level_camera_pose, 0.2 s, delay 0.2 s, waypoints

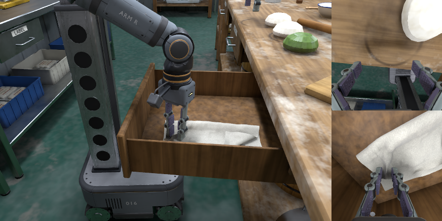R 16 407 530, -2 100 -4, 81 -1 -59, 22. L 355 225 1127, 0 100 0, 1 0 -100, 106. Camera 1079, -1 54 84, 100 3 0
R504602383498600496581499441022 L589556532500600500501500400106

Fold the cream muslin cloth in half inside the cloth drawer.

R504598383497600496572499430024
